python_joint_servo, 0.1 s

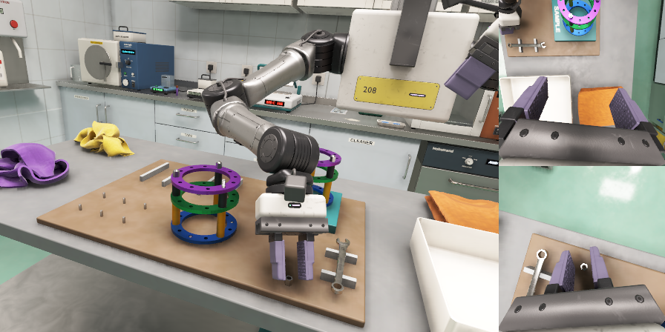R joints 64 29 -73 78 -128 54 25, 693 -131 39, 55 27 -79, 43 -90 0, 26. L joints 76 31 -52 115 -80 97 -18, 435 64 295, -7 -45 -89, -98 19 -1, 94. Torso joints 339. Camera 1055 -87 317, -89 -29 -34, -34 94 8
right.servo_j([1.114, 0.506, -1.269, 1.363, -2.235, 0.941, 0.438])
right.gripper.move(0.026)
left.servo_j([1.321, 0.538, -0.905, 2.001, -1.404, 1.697, -0.314])
left.gripper.move(0.094)
torso.move(0.339)

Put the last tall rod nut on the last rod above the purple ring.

right.servo_j([1.108, 0.506, -1.271, 1.358, -2.233, 0.927, 0.422])
